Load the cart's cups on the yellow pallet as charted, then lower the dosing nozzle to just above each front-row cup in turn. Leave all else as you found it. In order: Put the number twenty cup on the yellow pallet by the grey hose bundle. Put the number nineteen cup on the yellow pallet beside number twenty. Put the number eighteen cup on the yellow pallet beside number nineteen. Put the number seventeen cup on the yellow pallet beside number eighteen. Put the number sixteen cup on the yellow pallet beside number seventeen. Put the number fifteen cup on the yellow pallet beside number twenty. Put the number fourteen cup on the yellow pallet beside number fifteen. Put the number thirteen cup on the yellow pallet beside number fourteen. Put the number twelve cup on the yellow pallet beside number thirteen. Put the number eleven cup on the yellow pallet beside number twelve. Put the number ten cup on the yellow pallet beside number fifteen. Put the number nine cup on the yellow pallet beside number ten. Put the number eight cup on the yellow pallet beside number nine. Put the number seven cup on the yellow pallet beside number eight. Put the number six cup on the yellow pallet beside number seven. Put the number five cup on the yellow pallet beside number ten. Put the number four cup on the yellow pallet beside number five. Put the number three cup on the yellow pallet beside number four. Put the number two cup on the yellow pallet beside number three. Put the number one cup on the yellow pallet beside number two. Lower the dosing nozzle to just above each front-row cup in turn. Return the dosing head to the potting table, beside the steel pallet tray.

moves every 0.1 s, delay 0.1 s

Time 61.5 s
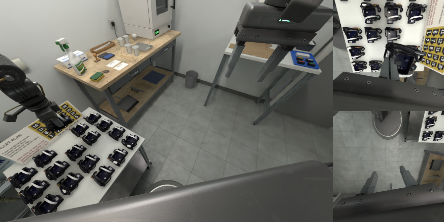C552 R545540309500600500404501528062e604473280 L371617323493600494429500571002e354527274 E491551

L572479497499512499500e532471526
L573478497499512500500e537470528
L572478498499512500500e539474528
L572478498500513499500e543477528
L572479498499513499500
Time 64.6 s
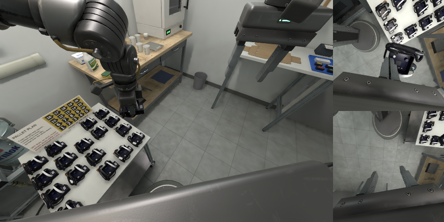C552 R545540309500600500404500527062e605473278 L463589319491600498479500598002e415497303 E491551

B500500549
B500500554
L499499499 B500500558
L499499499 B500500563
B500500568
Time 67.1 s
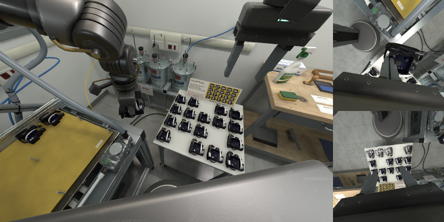C552 R545540309500600500404501527062e605473278 L463589319492600498479500598002e415497304 E491551

B500500544
B500500538
L501500500 B500500532
B500500526
R501500500 B500500520
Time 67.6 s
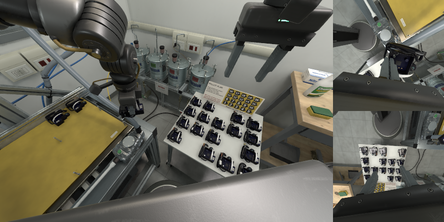C552 R545540309500600500404501527062e604473279 L463589319492600498479500598002e414497303 E491551

B500500514
R502500499 B500500508
hold
hold
R500500500
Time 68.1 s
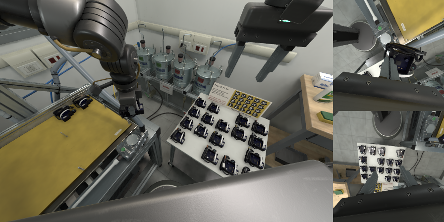C552 R545540309500600500404500528062e604473280 L463589319491600498479500598002e414497302 E491551

hold
L500500500
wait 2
L495494490500503500500
L489487480500507500500
L476481468500512500500
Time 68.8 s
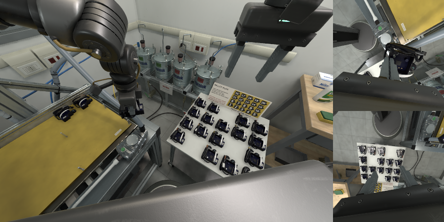C552 R545540309500600500404500527062e604473280 L463588318491600498480500598002e413497302 E491551

L463479463500516500500
L447485469500517500500
L436495480500516500500e442497464
L431507495499514500500e445501463
L430514506499511501500e449510468
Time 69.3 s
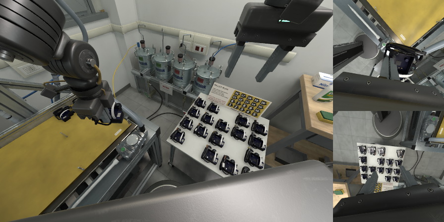C552 R545540309500600500404500527062e604473281 L442581305492600501505500600002e391492288 E490551

L431517512500509501500e455513470
L431518513501508501500e459516471
L431518513501508501500e461520472
L430518513501508501500e462526474
L429519514500508501500e466528476
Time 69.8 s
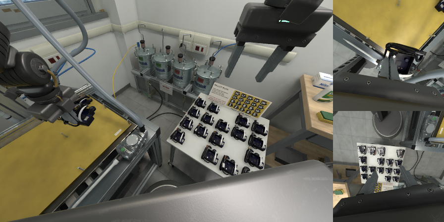C552 R545540309500600500404500527062e604473280 L408589309492600501522500598002e367499272 E491551

L429519514500508501500e471527478
L430519514501508501500e476525480
L431518513501508501500e479524483
L430518513501508501500e483525488
L430519513501508501500e487522492
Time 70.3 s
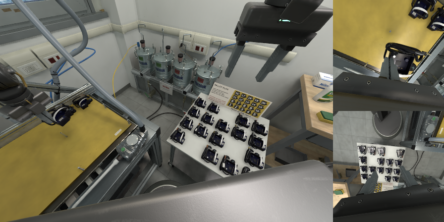C552 R545540309500600500404500528062e604473280 L373598316493600503536500593002e353512262 E491551

L430519514501508502500
L429518514501508502500
L429518513500508501500e497522510
L430519513500508501500e500524517
L434523512500508501500e503529524
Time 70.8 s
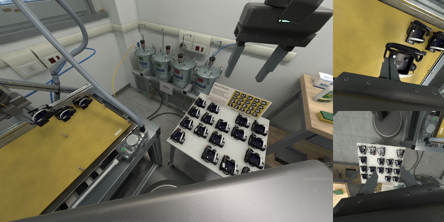C552 R545540309500600500404500527062e604473280 L339608323493600504549500587002e349522262 E491551

L441529512501507502500e506533530
L458543509501505502500e505542526
L475554505e504545519
L489556502e501543511
L496549500
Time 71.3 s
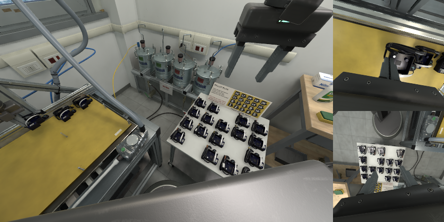C552 R545540309500600500404500527062e604473280 L315626328493600505557500582002e351541274 E491551

L499535500
L501522500
L501510501
hold
hold
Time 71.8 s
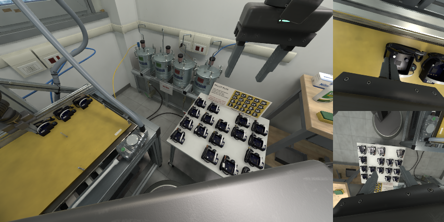C552 R545540309500600500404500528062e604473280 L313641328493600505557500582002e352551276 E491551

hold
L499501500
hold
hold
hold
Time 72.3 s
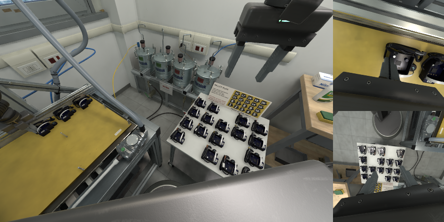C552 R545540309500600500404500527062e604473280 L313641328493600505557500582002e352551276 E491551

L500500500
hold
hold
hold
L500500500500500500514
L500500500500500500512
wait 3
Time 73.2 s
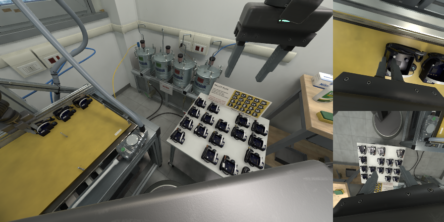C552 R545540309500600500404500527062e604473280 L313641328493600505557500582014e352551276 E491551

L500495500
L500487499
L501470499
L501452499
L508444499500499499500
L520449498499497499500
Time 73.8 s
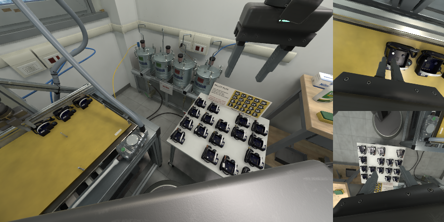C552 R545540309500600500404501527062e604473280 L314630328492600505557500582014e351544274 E491551

L538462498499495500500
L555475497499493500500e493478478
L565485496500491500500e496478483
L570490495500490499500e500480491
L572491496500490499500e505480500
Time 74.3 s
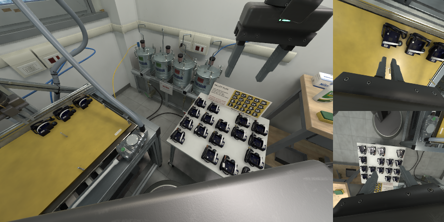C552 R545540309500600500404501527062e604473280 L334612327492600505549500587014e348531265 E491551

L572491496499490499500e508483508
L573491496499491499500e513480514
L572491496499491499500e516480519
L571490495499490499500e519481523
L572488496500490499500e525478527
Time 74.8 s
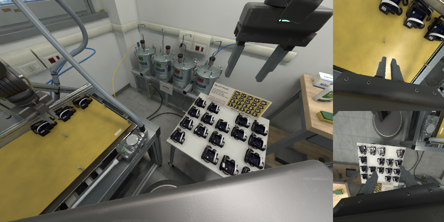C552 R545540309500600500404501527062e604473280 L369608324491600503534500594014e352522269 E491551

L572488497500491499500e531474529
L572487497499491499500e535475531
L572487497499490498500e538479532
L572486497499490499500
L572485497499490499500
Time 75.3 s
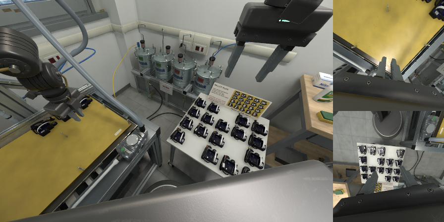C552 R545540309500600500404500527062e604473280 L404601322491600502518500598014e368510283 E491551

L571486498499490499500
L571486498499491499500e551485527
L572486497499491499500e555484524
L569486497500491499500
L564486497500491499500
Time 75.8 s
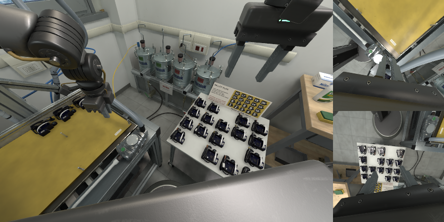C552 R545540309501600500404501527062e604473280 L439594321491600500501500600014e393502297 E491551

L552489498500493499500
L537492499500495499500
L521496499
L508498499
hold
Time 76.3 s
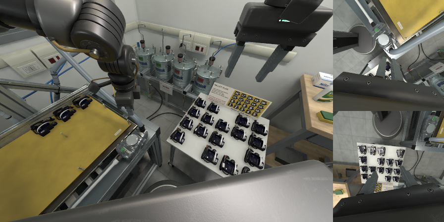C552 R545540309500600500404500527062e603473280 L462589320491600499490500600014e412499303 E490551

L500500500
hold
hold
B500500496
B500500489
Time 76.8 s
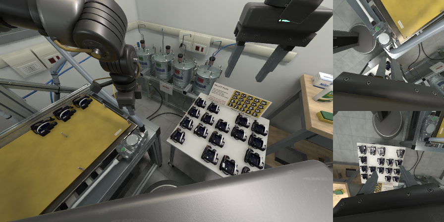C552 R545540309500600500404500527062e604473280 L463589320492600499490500600014e413499303 E491551

B500500480
B500500473
B500500466
B500500460
R501500499 L501500500 B500500454
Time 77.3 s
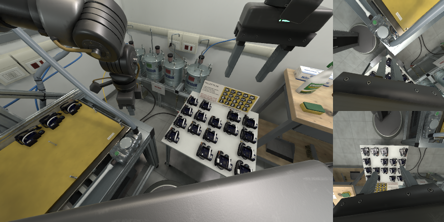C552 R545540309500600500404500527062e603473282 L463589320492600499490500600014e411499301 E491551

B500500448
B500500442
B500500436
B500500432
R501500500 B500500428
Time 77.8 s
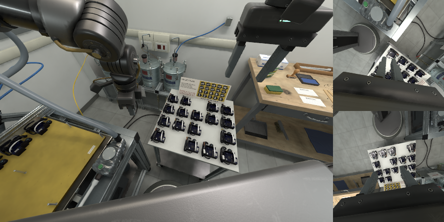C552 R545540309500600500404500527062e602473283 L463589320492600499490500600014e411499301 E491551

B500500425
B500500422
B500500420
B500500418
L501499500 B500500418
